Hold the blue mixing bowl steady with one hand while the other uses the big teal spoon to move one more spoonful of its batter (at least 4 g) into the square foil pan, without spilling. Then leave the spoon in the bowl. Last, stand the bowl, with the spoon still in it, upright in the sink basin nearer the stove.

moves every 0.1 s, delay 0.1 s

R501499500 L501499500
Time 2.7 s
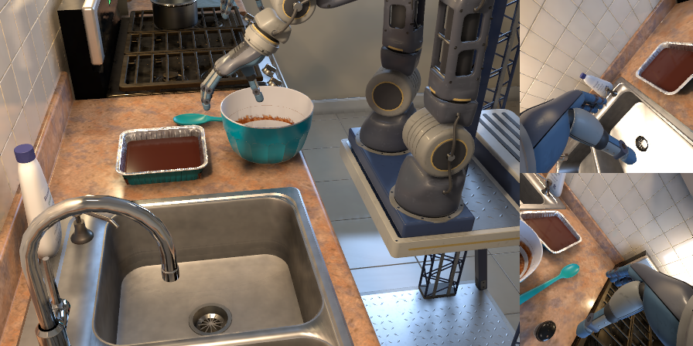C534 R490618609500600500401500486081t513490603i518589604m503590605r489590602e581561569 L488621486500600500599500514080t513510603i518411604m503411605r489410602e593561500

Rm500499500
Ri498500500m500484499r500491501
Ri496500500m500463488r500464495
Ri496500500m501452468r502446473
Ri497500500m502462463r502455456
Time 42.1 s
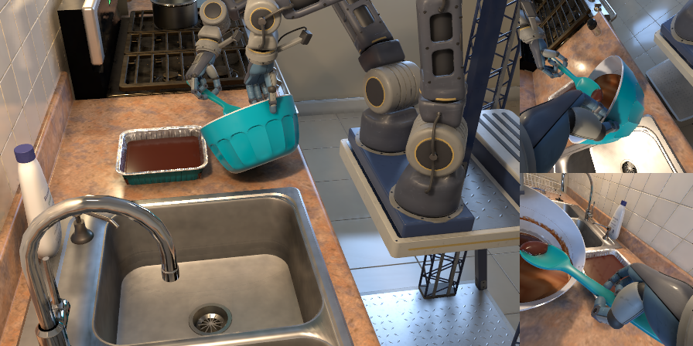C534 R468659566532588465425502434008t514524591i515551592m505538553r491536546e545591622 L506641516526587459541452423000t513468604i518458605m504459605r490458602e579563503

hold
hold
hold
hold
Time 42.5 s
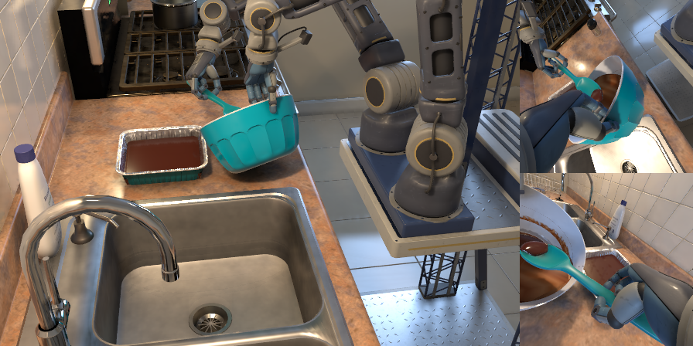C534 R469659566532588465425502434008t514524591i515551592m505538553r491536546e545591622 L506641516526587459541452423000t513468604i518458605m504459605r490458601e579563503

hold
hold
hold
hold
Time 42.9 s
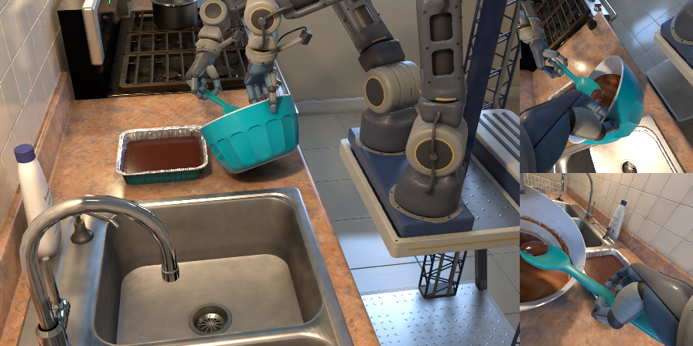C534 R469659566532588465425502434008t514524591i515551592m505538553r491536546e545591622 L506641516526587459541452423000t513468604i518458605m504459605r490458601e579563503

hold
hold
hold
hold
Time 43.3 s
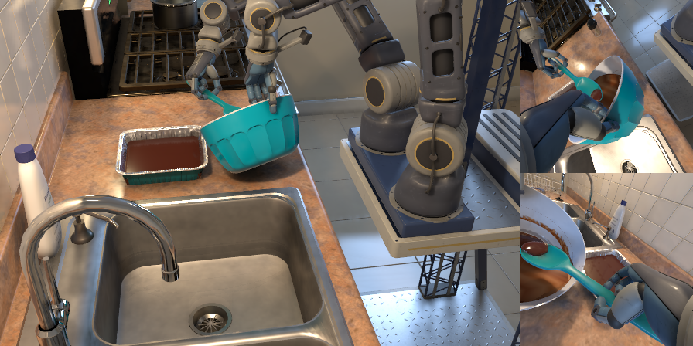C534 R469659566532588465425502434008t514524591i515551592m505538553r491536546e545591622 L506641516526587459541452423000t513468604i518458605m504459605r490458601e579563503

hold
Lt504465479m500507496
hold
hold
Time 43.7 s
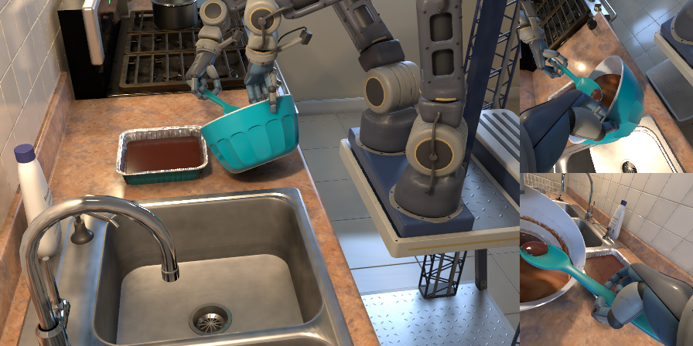C534 R469659566532588465425502434008t514524591i515551592m505538553r491536546e545591622 L506641516526587459541452423000t513468604i518458605m505459605r490458601e579563503

hold
hold
hold
hold
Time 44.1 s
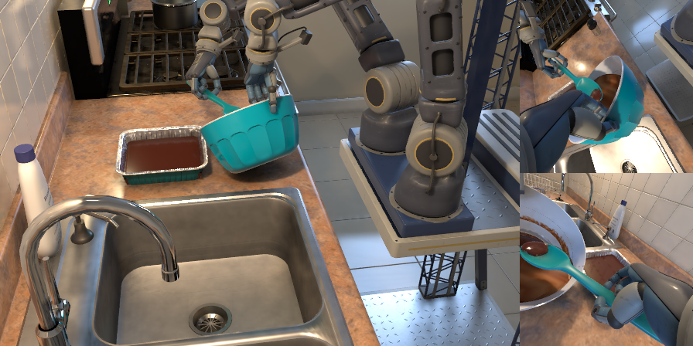C534 R469659566532588465425502434008t514524591i515551592m505538553r491536546e545591622 L506641516526587459541452423000t513468604i518458605m505459605r490458601e579563503

hold
hold
hold
hold
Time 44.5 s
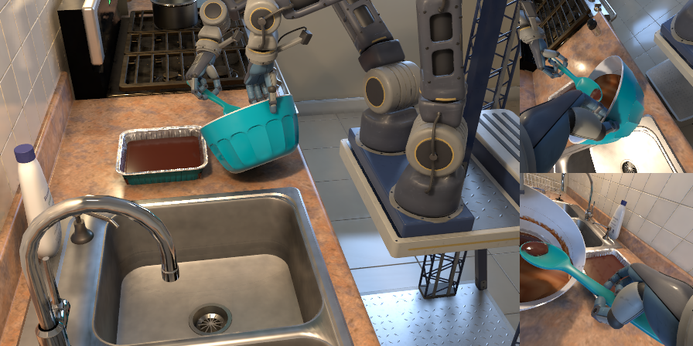C534 R469659566532588465425502434008t514524591i515551592m505538553r491536546e545591622 L506641516526587459541452423000t513468604i518458605m505459605r490458601e579563503

hold
R496497501500500501500
R491494503
R484491506500500501500
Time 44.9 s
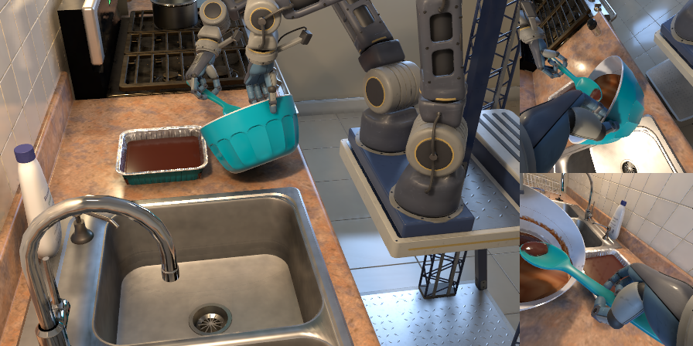C534 R468659567532588465425501434008t514524591i515551592m505538553r491536546e545591622 L506641516526587459541452423000t513468604i518458605m505459605r490458601e579563503

R478487508500501502500
R473483509500501503500
R469479509501500503500
R467476508503499503500
